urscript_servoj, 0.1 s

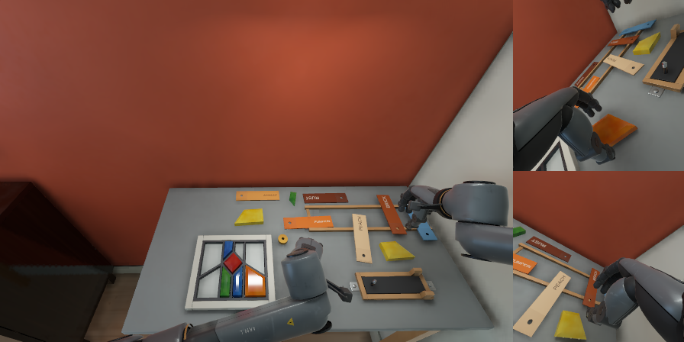R joints 85 100 -124 122 27 -33 92, 520 -380 154, 0 0 -100, 98 -18 0, 37, tips 17 20 123, 26 73 124, 6 73 124, -13 40 67. L joints 16 8 -67 99 -14 -76 57, 416 -121 42, 0 0 -100, -95 30 0, 68, tips 17 -4 124, 27 -89 125, 6 -89 124, -13 -40 67. Torso joints 724. Base. Camera 132 4 682, 71 4 -70, 5 -100 0
servoj([1.4778, 1.7367, -2.1569, 2.1322, 0.4646, -0.5687, 1.6035]) # right
rq_move(157) # right
set_thumb([0.017, 0.020, 0.123]) # right
set_index([0.026, 0.073, 0.124]) # right
set_middle([0.006, 0.073, 0.124]) # right
set_ring([-0.013, 0.040, 0.067]) # right
servoj([0.2713, 0.1359, -1.1634, 1.7325, -0.2359, -1.3261, 0.9946]) # left
rq_move(73) # left
set_thumb([0.017, -0.004, 0.124]) # left
set_index([0.027, -0.089, 0.125]) # left
set_middle([0.006, -0.089, 0.124]) # left
set_ring([-0.013, -0.040, 0.067]) # left
set_torso([0.724])
set_base([0.000, 0.000, 0.0000])

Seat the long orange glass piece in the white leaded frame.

servoj([1.4765, 1.7381, -2.1570, 2.1326, 0.4614, -0.5675, 1.6058]) # right
servoj([0.2787, 0.1440, -1.1815, 1.6893, -0.2374, -1.2856, 1.0254]) # left
rq_move(93) # left
set_thumb([0.017, -0.008, 0.124]) # left
set_index([0.027, -0.085, 0.125]) # left
set_middle([0.006, -0.084, 0.124]) # left
set_base([0.000, 0.000, -0.0004])
